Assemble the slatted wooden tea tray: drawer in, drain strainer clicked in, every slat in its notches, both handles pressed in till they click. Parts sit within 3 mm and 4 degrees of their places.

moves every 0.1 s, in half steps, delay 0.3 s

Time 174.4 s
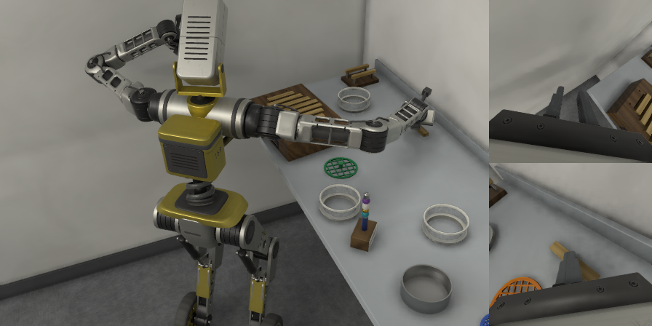C537 R636789669527570566593499463000e575736579 L433734732530574560589500455026e351722693

R472504490
R477496493
R483486494498498500510
R493472497498492500507
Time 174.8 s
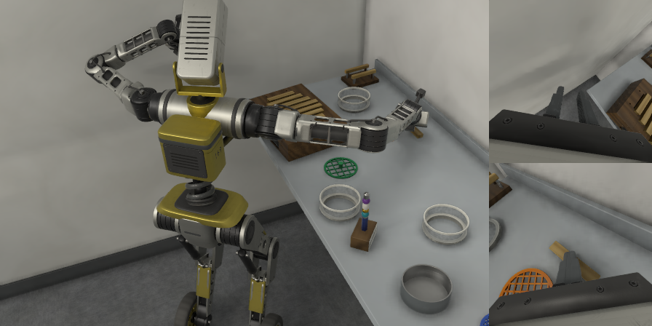C537 R630789667527570566593499463000e574733574 L433734732530574560589500455026e351722693

R499464496498486500500
R503472493498476500506
R503482492496468501514
R501490492494464501500
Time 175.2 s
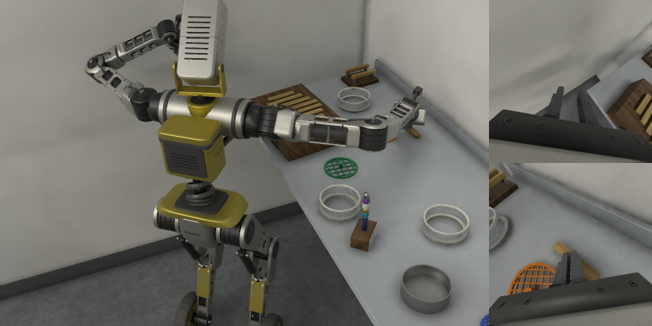C537 R628784666523571566595499468004e574731573 L433734732530574560589500455026e351722693

R501492494496462501521
R503492492496462501500
R503492490496464501528
R502492488494464499500
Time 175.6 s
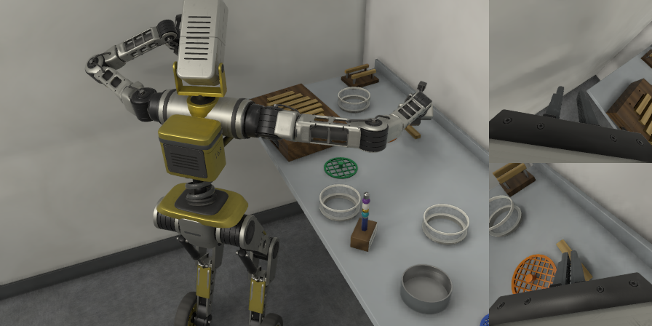C537 R629781664506574568600499493004e575733576 L433734732530574560589500455026e351722693

R501492490494464499505
R501492492496468501500
R501494492496474501500
R499496494498484500500
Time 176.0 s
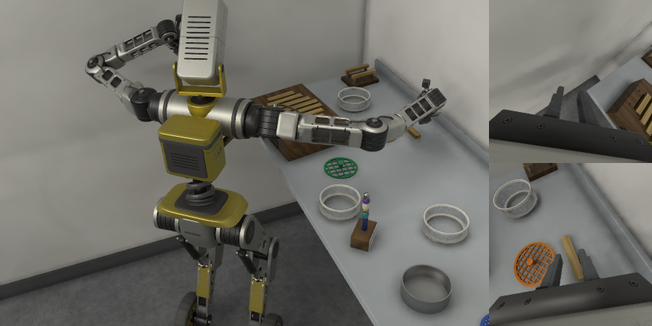C537 R629779662488576564598499519037e577738585 L433734732530574560589500455026e351722693

hold
hold
hold
R499516508
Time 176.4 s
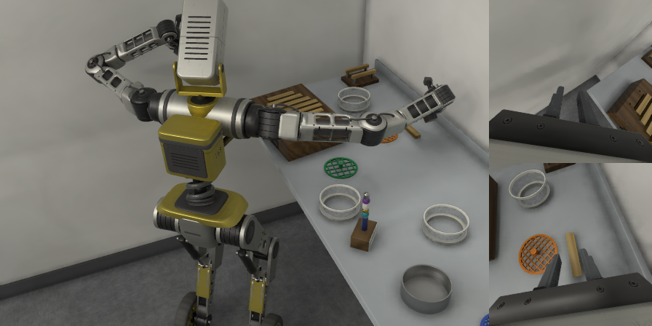C537 R629778661480577561595500532037e577739592 L433734732530574560589500455026e351722693

R498530516
R497540523
R497540523
R497538519
R496532513
